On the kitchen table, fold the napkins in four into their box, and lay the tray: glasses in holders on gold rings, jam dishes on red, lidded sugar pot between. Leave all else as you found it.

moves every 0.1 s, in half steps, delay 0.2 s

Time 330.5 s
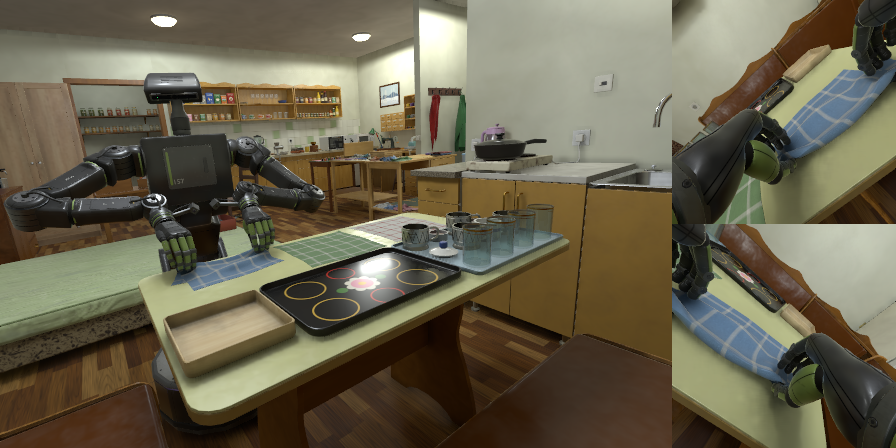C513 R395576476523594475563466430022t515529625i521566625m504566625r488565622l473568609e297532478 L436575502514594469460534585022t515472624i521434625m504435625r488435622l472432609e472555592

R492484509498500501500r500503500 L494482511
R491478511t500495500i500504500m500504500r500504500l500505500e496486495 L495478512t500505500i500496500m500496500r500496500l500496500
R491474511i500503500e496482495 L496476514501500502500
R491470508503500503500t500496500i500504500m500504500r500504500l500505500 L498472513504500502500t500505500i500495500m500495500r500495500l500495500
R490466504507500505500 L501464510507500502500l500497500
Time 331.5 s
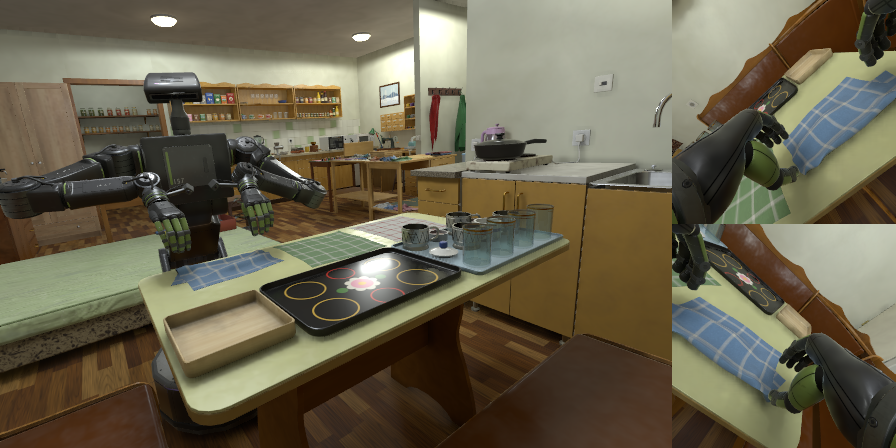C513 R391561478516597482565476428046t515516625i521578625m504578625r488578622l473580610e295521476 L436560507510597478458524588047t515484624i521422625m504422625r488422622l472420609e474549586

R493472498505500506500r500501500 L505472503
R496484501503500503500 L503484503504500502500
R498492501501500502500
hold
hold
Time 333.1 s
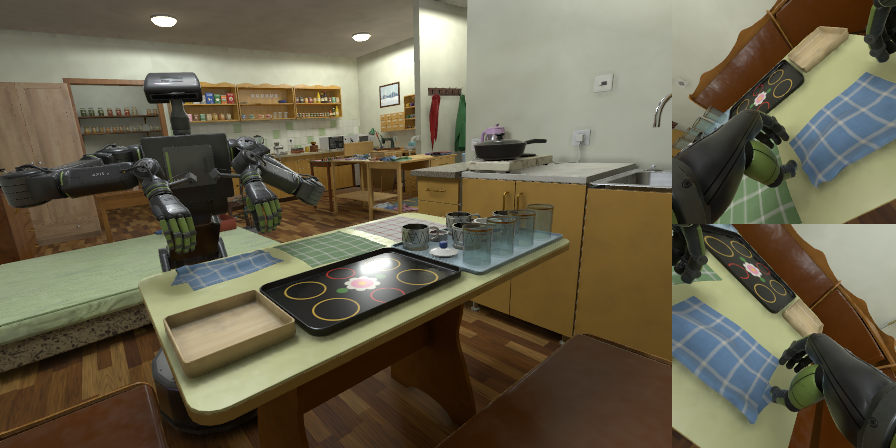C513 R401561466504600495573494432034t515524624i521572625m504574625r488574622l472577610e306516473 L442560498503600494445507583033t516475623i521428625m504426625r488426622l472425609e472546575

R530524471504494505500t499494502i500500501m500497501r500498500 L514524474505490503500t501485497i500507499m500504499
R521528476503496503500t500502500i500498500m500499500 L513528481503492500500t500495499i500503500m500502500l500501500
R515530484t499494502i500502501m500499501 L508528488500496500500t501488497i500507499m500505499
R509532492m500499500 L503530495500498500500t499508502i500498501m500501501
R505530496t500496501 L503530497
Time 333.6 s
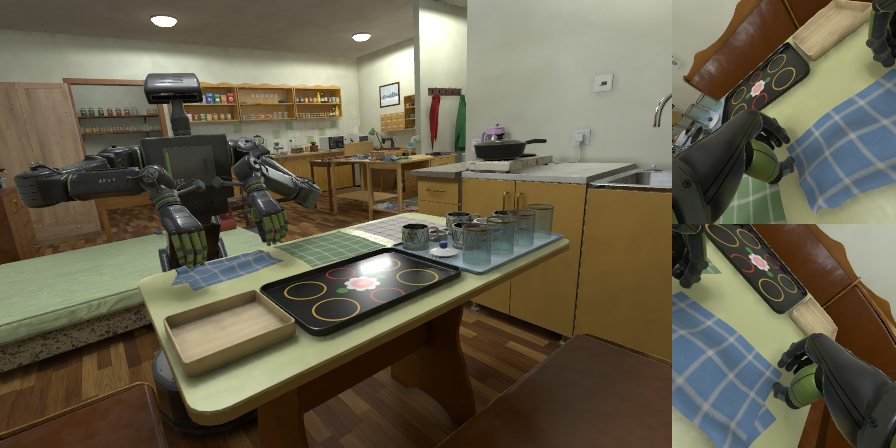C513 R408567458500600500576500435025t515529623i521568625m504570625r488569622l472572610e313517472 L447567492500600499437501578021t516467623i521433625m504430625r488430622l472429609e470547571

R502526499 L500526500e499504508
R501522502 L500522500
R500518503 L501516502
R498512501 L500512503
R498504501 L498506501
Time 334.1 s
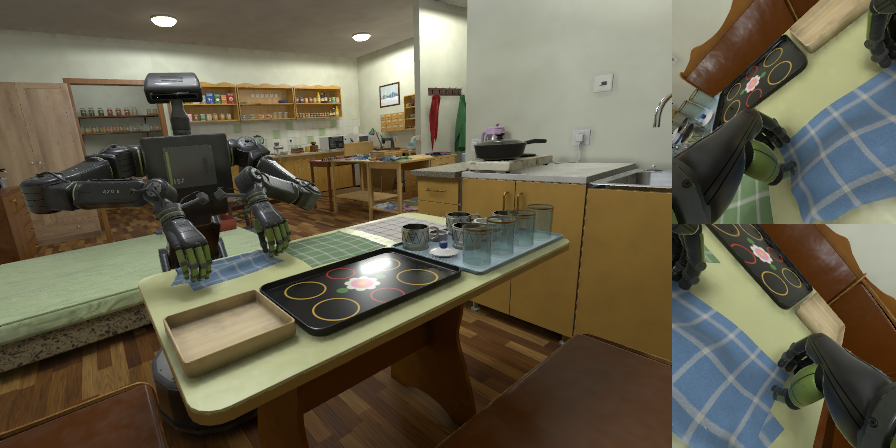C513 R410575456500600500576500435029t515525625i521569626m504569625r488569622l472572610e315521473 L447574490500600500436501577028t515475624i521431626m504431626r488430622l472428609e469549573

R498500501
hold
hold
R500502500 L498500501
R500508500 L498506501
R498510501 L500510503
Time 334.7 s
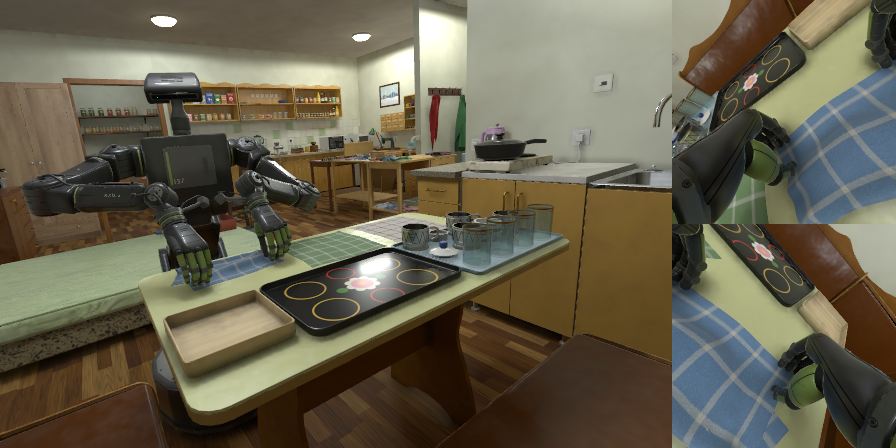C513 R410577456500600500576500435029t515525625i521569626m504569625r488569622l472572610e315522473 L448576490500600500436501577029t515475624i521431626m504431626r488430622l472428609e469550574

R498508501 L500508503
R498510501 L500506503
R498508501
hold
R498506501 L500506500
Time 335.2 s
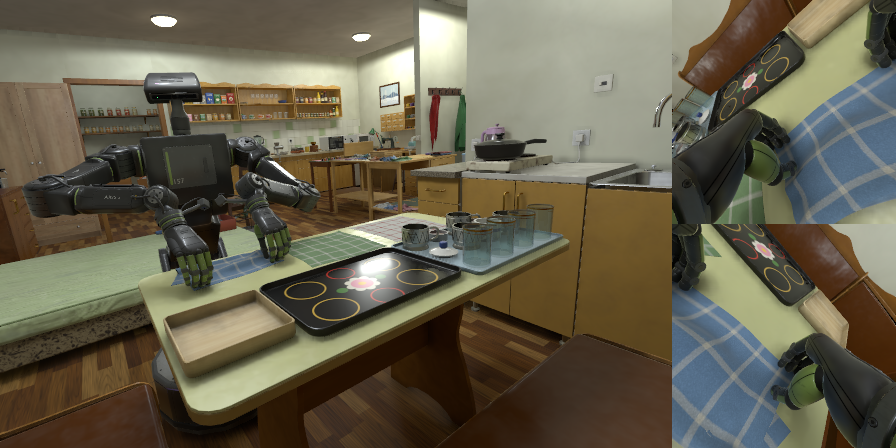C513 R410579456501600500576499435029t515525624i521569626m504569625r488569622l472572610e315523473 L447578491501600499436501577029t515475624i521431626m504431626r488430622l472428609e468551575

Ri500500499
Lt501500500m500499500
Rt500505500i500495500m500495500r500495500l500495500 L500504503t501494500i500505500m500505500r500505500l500505500
Ri500497500
Rt500505500i500496500m500495500r500495500l500495500 Li500505500m500505500r500505500l500505500
R498504501t500505500i500496500m500495500r500495500l500494500 Lt500495500i500506500m500505500r500505500l500506500
